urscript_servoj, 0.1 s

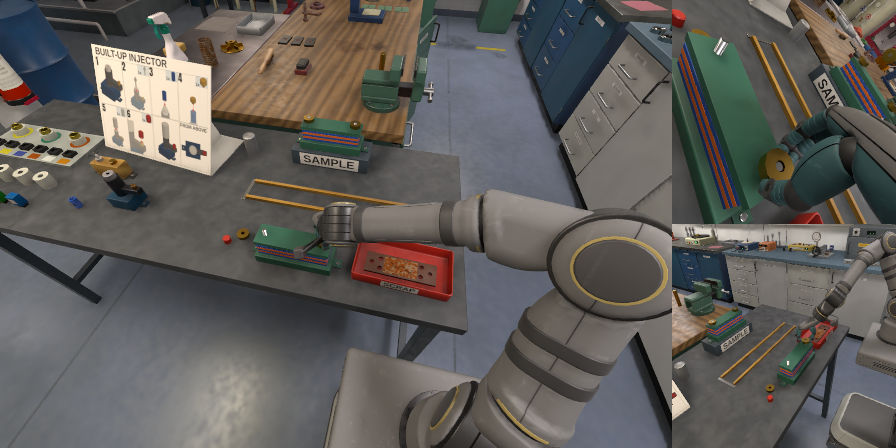R joints 28 32 83 124 -80 39 75, 373 292 95, -1 0 -100, 87 50 -1, 23, tips 12 22 104, 16 59 105, 3 57 105. Torso joints 532. Base. Head 13 52. Camera 12 176 647, 60 14 -79, 23 -97 0
servoj([0.4963, 0.5524, 1.4502, 2.1577, -1.4014, 0.6815, 1.3097])
rq_move(182)
set_thumb([0.012, 0.022, 0.104])
set_index([0.016, 0.059, 0.105])
set_middle([0.003, 0.057, 0.105])
set_torso([0.532])
set_base([0.000, 0.000, 0.0000])
set_head([0.2297, 0.9100])

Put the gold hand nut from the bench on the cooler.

servoj([0.2706, 0.4842, 1.3154, 2.1042, -1.3732, 0.8988, 1.6898])
rq_move(226)
set_thumb([0.013, 0.032, 0.102])
set_index([0.016, 0.052, 0.104])
set_middle([0.004, 0.054, 0.105])
set_base([0.000, 0.000, 0.0002])
set_head([0.2325, 0.9109])
